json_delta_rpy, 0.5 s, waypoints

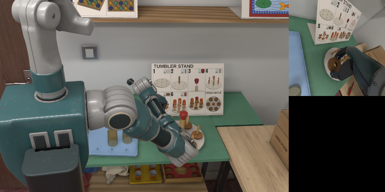R 471 -391 1060, -2 0 -100, 53 -85 -1, 50, tips 15 14 124, 24 78 125, 7 79 125, -10 43 56, -22 41 51. Base. Camera -535 -111 1867, 81 -18 -56, -19 -98 4

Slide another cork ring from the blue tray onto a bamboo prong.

{"arm": {"position": {"x": -92.0, "y": -80.3, "z": -17.1}, "rotation": {"roll": -0.7, "pitch": 0.1, "yaw": 0.8}, "grip": 0.37, "thumb": {"thumb_x": 2.0, "thumb_y": 14.0, "thumb_z": -2.0}, "index": {"index_x": -0.8, "index_y": -5.8, "index_z": -0.7}, "middle": {"middle_x": -0.2, "middle_y": -6.1, "middle_z": -1.2}, "ring": {"ring_x": -0.1, "ring_y": 0.3, "ring_z": -0.2}, "little": {"little_x": 0.8, "little_y": -0.9, "little_z": 0.8}}}
